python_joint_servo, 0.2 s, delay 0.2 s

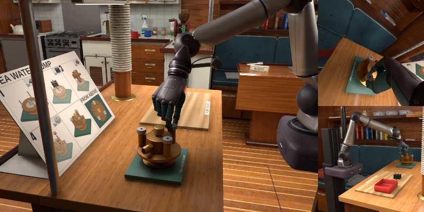R joints -16 22 9 91 34 48 -71, 490 293 112, 0 -1 -100, 24 97 -1, 10, tips 14 30 124, 15 64 125, 7 45 63, -10 42 56, -22 42 51. Torso joints 579. Base. Camera 342 964 432, 25 -90 -36, -96 -27 1
arm.servo_j([-0.285, 0.390, 0.161, 1.591, 0.588, 0.837, -1.240])
arm.gripper.move(0.010)
arm.move_thumb(0.014, 0.030, 0.124)
arm.move_index(0.015, 0.064, 0.125)
arm.move_middle(0.007, 0.045, 0.063)
arm.move_ring(-0.010, 0.042, 0.056)
arm.move_little(-0.022, 0.042, 0.051)
torso.move(0.579)
base.move(0.000, 0.000, 0.000)

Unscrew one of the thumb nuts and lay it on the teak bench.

arm.servo_j([-0.224, 0.728, 0.344, 1.097, 0.386, 1.562, -1.924])
arm.gripper.move(0.000)
arm.move_thumb(0.016, 0.045, 0.119)
arm.move_index(0.017, 0.051, 0.121)
arm.move_ring(-0.011, 0.042, 0.056)
